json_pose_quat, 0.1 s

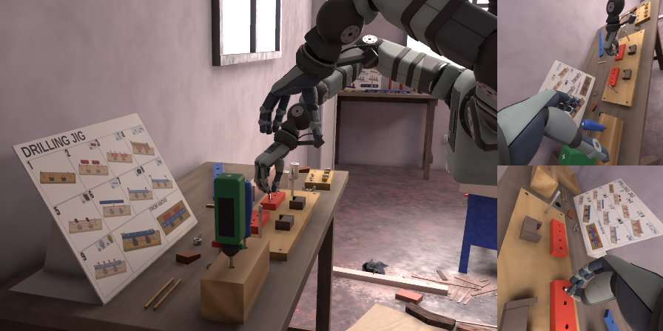R 542 -45 70, 0 1 -100, 71 71 1, 5, tips 13 30 105, 20 46 105, 6 49 105, -8 34 53. L 413 324 285, -1 0 -100, -86 51 1, 81, tips 13 10 103, 18 -89 104, 3 -89 105, -11 -90 102. Base. Camera 251 1181 432, 26 -94 -23, -96 -27 0
{"right": {"position": [0.542, -0.045, 0.070], "rotation": [0.001, -0.383, -0.924, -0.004], "gripper": 0.005, "thumb": [0.013, 0.030, 0.105], "index": [0.020, 0.046, 0.105], "middle": [0.006, 0.049, 0.105], "ring": [-0.008, 0.034, 0.053]}, "left": {"position": [0.413, 0.324, 0.285], "rotation": [0.002, 0.497, -0.868, -0.003], "gripper": 0.081, "thumb": [0.013, 0.010, 0.103], "index": [0.018, -0.089, 0.104], "middle": [0.003, -0.089, 0.105], "ring": [-0.011, -0.090, 0.102]}, "base": [0.000, 0.000, 0.000]}

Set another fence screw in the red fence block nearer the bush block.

{"right": {"position": [0.541, -0.044, 0.068], "gripper": 0.002, "thumb": [0.013, 0.032, 0.104], "index": [0.020, 0.045, 0.105], "middle": [0.006, 0.048, 0.104], "ring": [-0.008, 0.034, 0.054]}, "left": {"rotation": [0.003, 0.497, -0.868, -0.003]}}
